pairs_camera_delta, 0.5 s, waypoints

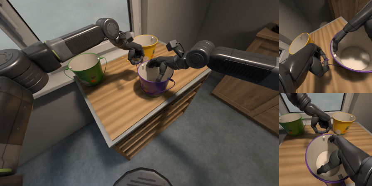R 60 -86 500, -53 62 58, -22 -76 61, 96, tips 13 -13 121, 21 122 113, 5 120 115, -12 122 111, -28 116 93. L -7 -161 556, 17 71 69, -71 57 -42, 0, tips 18 -36 107, 19 -53 108, 7 -45 62, -10 -44 55, -22 -42 50. Base. Head 9 34. Camera 461, -4 -62 -78

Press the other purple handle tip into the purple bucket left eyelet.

R: position x=+0 y=+1 z=+2 rotation rx=-0.1 ry=+0.5 rz=+0.5 thumb thumb_x=+3 thumb_y=-16 thumb_z=-8 index index_x=+0 index_y=+1 index_z=-1 middle middle_x=+0 middle_y=+5 middle_z=-2 ring ring_x=-1 ring_y=+4 ring_z=-2 little little_x=-2 little_y=+5 little_z=-5 | L: position x=+9 y=+11 z=-9 rotation rx=-0.1 ry=-2.2 rz=-1.9 grip=+1 thumb thumb_x=+0 thumb_y=-9 thumb_z=-3 index index_x=+3 index_y=+13 index_z=-12 middle middle_x=+0 middle_y=+0 middle_z=+0 ring ring_x=+0 ring_y=+0 ring_z=+0 little little_x=+0 little_y=+0 little_z=+0 | base forward=+0 left=+0 turn_left=+0.0
